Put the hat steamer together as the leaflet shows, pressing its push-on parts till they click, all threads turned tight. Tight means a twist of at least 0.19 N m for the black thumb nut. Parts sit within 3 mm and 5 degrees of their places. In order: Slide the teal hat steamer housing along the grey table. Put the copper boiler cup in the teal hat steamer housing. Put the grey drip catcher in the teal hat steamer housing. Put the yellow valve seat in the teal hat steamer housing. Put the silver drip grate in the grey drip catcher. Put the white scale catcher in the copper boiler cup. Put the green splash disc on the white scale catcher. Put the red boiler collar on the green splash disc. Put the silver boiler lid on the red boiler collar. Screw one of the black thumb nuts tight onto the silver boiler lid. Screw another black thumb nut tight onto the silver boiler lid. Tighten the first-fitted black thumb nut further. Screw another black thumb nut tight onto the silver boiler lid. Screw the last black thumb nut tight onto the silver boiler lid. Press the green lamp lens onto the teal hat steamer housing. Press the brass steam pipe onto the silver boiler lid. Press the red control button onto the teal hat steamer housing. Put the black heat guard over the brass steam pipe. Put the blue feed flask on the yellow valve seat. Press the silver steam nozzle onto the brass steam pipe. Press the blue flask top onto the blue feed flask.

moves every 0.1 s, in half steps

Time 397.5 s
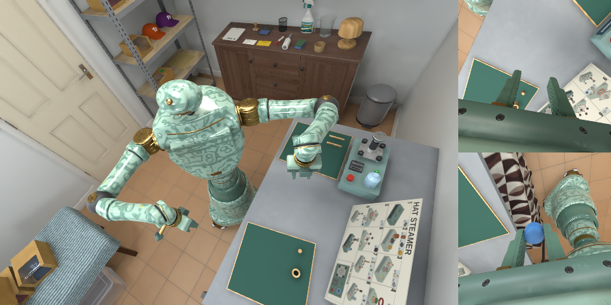C555 R413721311517598508416511553028e336675325 L532699344500600500600500491042e565669403

R407494481486508529500
R422494486489508523500
R441494492493508519500
R463494496496504511500
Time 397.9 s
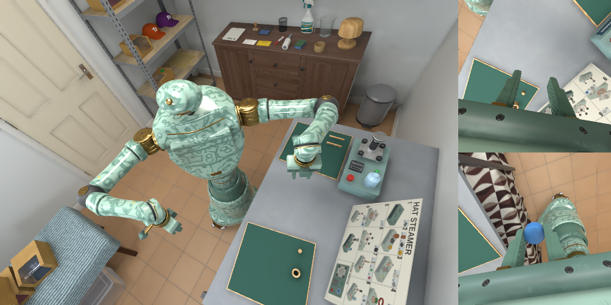C555 R398720308502600501418501557028e329669330 L532699344500600500600500491042e565669403

R483496500498502506500
hold
hold
R502500501
